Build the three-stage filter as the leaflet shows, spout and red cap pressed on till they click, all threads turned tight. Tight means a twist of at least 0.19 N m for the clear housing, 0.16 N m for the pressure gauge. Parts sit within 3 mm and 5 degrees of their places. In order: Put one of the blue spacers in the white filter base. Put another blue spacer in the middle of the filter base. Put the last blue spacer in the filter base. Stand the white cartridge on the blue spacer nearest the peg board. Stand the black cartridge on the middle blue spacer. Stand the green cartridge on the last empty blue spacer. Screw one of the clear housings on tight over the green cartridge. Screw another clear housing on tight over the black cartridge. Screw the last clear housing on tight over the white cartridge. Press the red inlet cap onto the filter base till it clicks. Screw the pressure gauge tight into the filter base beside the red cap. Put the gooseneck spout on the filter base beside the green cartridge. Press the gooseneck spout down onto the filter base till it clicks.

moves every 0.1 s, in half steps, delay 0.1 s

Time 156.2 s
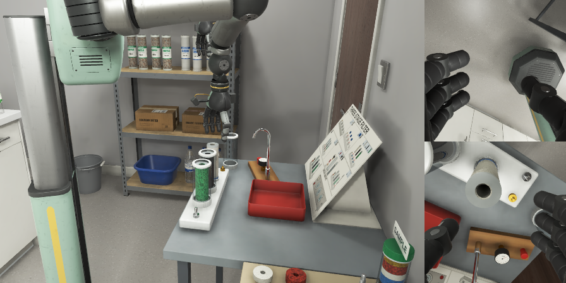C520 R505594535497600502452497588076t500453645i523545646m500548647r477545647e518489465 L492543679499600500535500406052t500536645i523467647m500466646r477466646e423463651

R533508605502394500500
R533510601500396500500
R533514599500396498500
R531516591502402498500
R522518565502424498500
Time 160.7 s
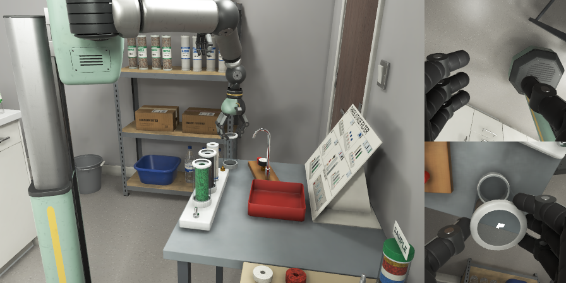C520 R518609571495600498403495475049t500469644i523525645m500536647r477529646e505500507 L492543679499600500535500406052t500536645i523467647m500466646r477466646e423463651

R498456496
R498466498
R498484498
hold
hold
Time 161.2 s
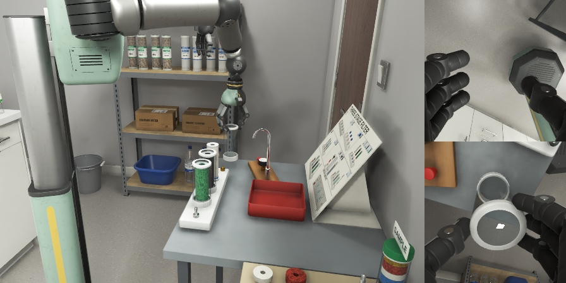C520 R518600571495600498403495476049t500469644i523525645m500535647r477528646e506495506 L492543679499600500535500406052t500536645i523467647m500466646r477466646e423463651

R498498496
R498484496500488500500
R498462496500470500500
R496432496500444500500
R494404494500416500500
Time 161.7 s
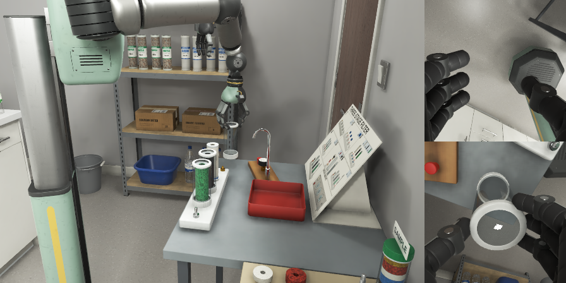C520 R518597571495600498406495465049t500469644i523525645m500535647r477528646e505492506 L492543679499600500535500406052t500536645i523467647m500466646r477466646e423463651

R492396486498398500500
R487406470498392500500
R479420455500390500500
R474436441500392500500
R470452429498390500500e482418453
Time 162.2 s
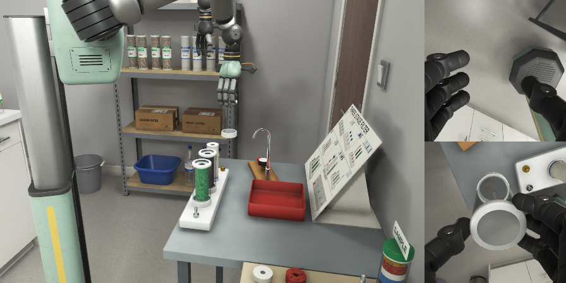C520 R515571564500600495481495402049t500469644i523525645m500535647r477528646e501462498 L491543679499600500535500406052t500536645i523467647m500466646r477466646e423463651

R465466419498390500500e482422445
R461476411500390500500
R459482405500390500500
R459488405498392500500
R461494407498392498500
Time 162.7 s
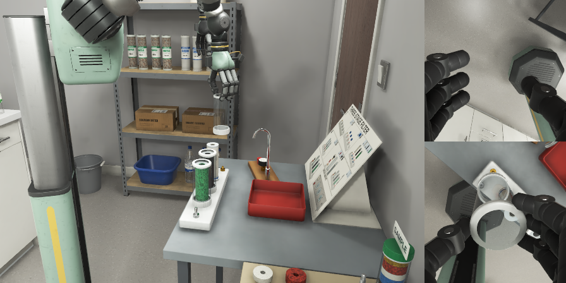C520 R506564544505600497567494426049t500469644i523525645m500535647r477528646e497446483 L492543679499600500535500406052t500536645i523467647m500466646r477466646e423463651

R468502425500406500500e486470450
R478510451500430500500
R489510472498458500500
R496504490498482500500
hold
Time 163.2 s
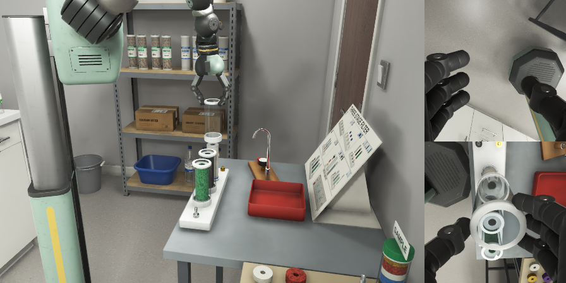C520 R499565527506600501599494492049t500469644i523525645m500535647r477528646e494439472 L491543679499600500535500406052t500536645i523467647m500466646r477466646e423463651

R498498498
hold
hold
R498516496500500502500
R500534498
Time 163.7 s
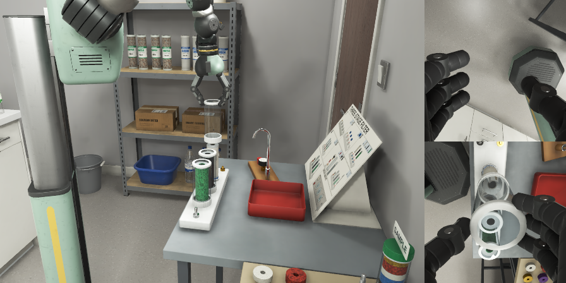C520 R499565527506600501600494494049t500469644i523525645m500535647r477528646e494439472 L492543679499600500535500406052t500536645i523467647m500466646r477466646e423463651

R500552500500502502500
R500562500500502500500
R498568496
R498566496e533558525
R498564496e538568515
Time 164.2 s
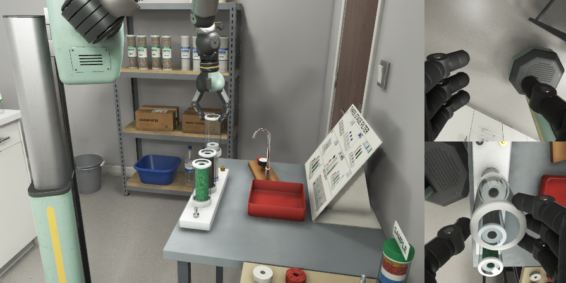C520 R499580527505600500600495493049t500469644i523525645m500535647r477528646e501449478 L492543679499600500535500406052t500536645i523467647m500466646r477466646e423463651

R498564496e532566515
R500556496e528562509
R498546498e526558501
R498524498e516538499
hold
